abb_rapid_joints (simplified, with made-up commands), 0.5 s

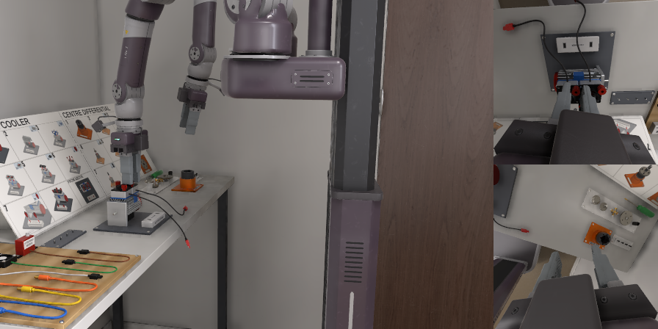R joints 23 4 66 106 5 -12 -58, 322 -305 984, 24 -12 -96, 48 -85 22, 52. L joints -34 59 26 77 1 18 -164, 408 -44 878, 0 -1 -100, 29 96 0, 19. Torso joints 864. Base. Camera -41 1166 1159, 12 -97 -19, -99 -12 1
T_ROB_R: MoveAbsJ [23.1,4.1,65.6,106.4,4.6,-11.7,-58.5], v10, fine, tool0;
T_ROB_R: g_MoveTo 52.0;
T_ROB_L: MoveAbsJ [-33.7,59.1,25.8,76.8,0.6,17.9,-163.8], v10, fine, tool0;
T_ROB_L: g_MoveTo 19.0;
Set_torso [864.3];
Set_base [0.0,0.0,0.0];

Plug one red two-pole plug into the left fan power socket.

T_ROB_L: MoveAbsJ [-33.7,59.2,25.9,76.6,0.2,18.1,-133.4], v10, fine, tool0;
Set_base [-0.1,-0.1,0.0];
